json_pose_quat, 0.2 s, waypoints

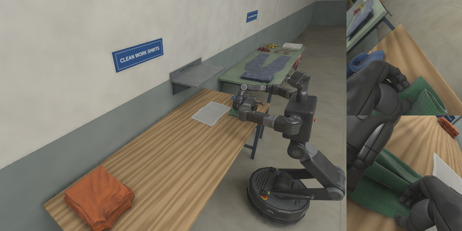R 547 -239 17, 0 1 -100, 2 100 1, 22, tips 15 28 124, 21 65 125, 4 64 125, -12 64 122, -27 66 109. L 397 -243 17, 0 -2 -100, 2 100 -2, 20, tips 15 -29 124, 21 -65 125, 4 -64 125, -13 -63 122, -27 -66 109. Base. Camera 27 1510 1045, 52 -67 -53, -81 -59 -5
{"right": {"position": [0.547, -0.239, 0.017], "rotation": [0.001, -0.010, -1.000, -0.007], "gripper": 0.022, "thumb": [0.015, 0.028, 0.124], "index": [0.021, 0.065, 0.125], "middle": [0.004, 0.064, 0.125], "ring": [-0.012, 0.064, 0.122], "little": [-0.027, 0.066, 0.109]}, "left": {"position": [0.397, -0.243, 0.017], "rotation": [0.000, 0.011, 1.000, -0.010], "gripper": 0.020, "thumb": [0.015, -0.029, 0.124], "index": [0.021, -0.065, 0.125], "middle": [0.004, -0.064, 0.125], "ring": [-0.013, -0.063, 0.122], "little": [-0.027, -0.066, 0.109]}, "base": [0.000, 0.000, 0.000]}

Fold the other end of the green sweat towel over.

{"right": {"position": [0.547, -0.237, 0.014], "rotation": [0.002, -0.010, -1.000, -0.006], "gripper": 0.015, "thumb": [0.015, 0.031, 0.124], "index": [0.021, 0.061, 0.125], "middle": [0.004, 0.061, 0.125], "ring": [-0.012, 0.058, 0.122], "little": [-0.027, 0.061, 0.109]}, "left": {"position": [0.397, -0.241, 0.015], "rotation": [0.000, 0.011, 1.000, -0.009], "gripper": 0.012, "thumb": [0.015, -0.033, 0.124], "index": [0.021, -0.061, 0.125], "middle": [0.004, -0.059, 0.125], "ring": [-0.013, -0.057, 0.122], "little": [-0.027, -0.061, 0.109]}}
